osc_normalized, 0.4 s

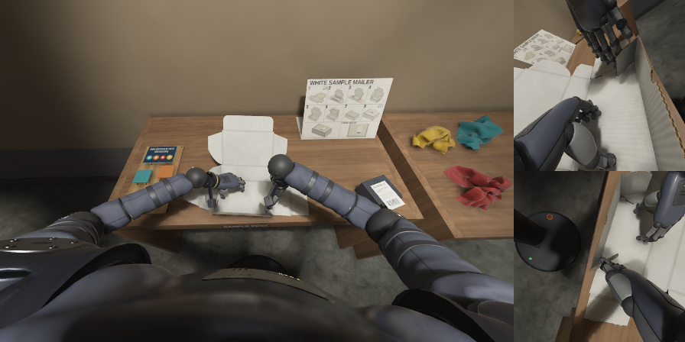R 369 -76 102, -18 -68 -71, 18 69 -70, 29, tips 56 104 74, 26 142 99, 4 153 102, -17 144 98, -40 122 87. L 431 163 17, 1 0 -100, -55 84 -1, 73, tips 15 -2 124, 21 -90 126, 4 -90 125, -12 -91 122, -28 -92 108. Base. Head 8 57. Camera 114 8 721, 54 8 -84, 14 -99 0

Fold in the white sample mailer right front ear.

[0.057, -0.453, 0.137, -0.007, -0.001, -0.468, 0.39, 0.000, 0.000, 0.000, 0.002, -0.008, 0.008, 0.000, 0.000, 0.000, 0.000, 0.006, 0.001, 0.000, 0.000, 0.000, 0.000, 0.000, 0.000, 0.000, 0.000, 0.000, -0.60, 0.000, 0.000, 0.000, 0.000, 0.000, 0.000, 0.000, 0.000, 0.000, 0.000, 0.000, 0.000, 0.000, 0.000, 0.000, 0.000, 0.000, 0.000, 0.000, 0.000]
